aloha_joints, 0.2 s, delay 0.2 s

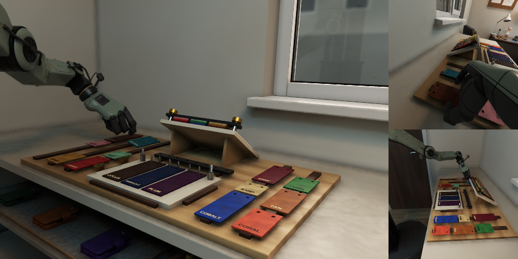R joints -17 50 36 -44 -90 135, 797 45 41, 42 -13 -90, -30 -95 0, 36, tips 20 18 135, 20 94 137, 8 52 90, -13 48 80. Torso joints 622. Camera -167 -533 277, 93 31 -20, 32 -95 3
[-0.300, 0.867, 0.627, -0.767, -1.572, 2.364, 0.31, 0.020, 0.018, 0.135, 0.020, 0.094, 0.137, 0.008, 0.052, 0.090, -0.013, 0.048, 0.080, 0.622]

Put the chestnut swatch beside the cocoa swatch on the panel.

[-0.296, 0.901, 0.522, -0.768, -1.524, 2.416, 0.31, 0.020, 0.018, 0.135, 0.020, 0.094, 0.137, 0.008, 0.052, 0.089, -0.013, 0.048, 0.080, 0.622]
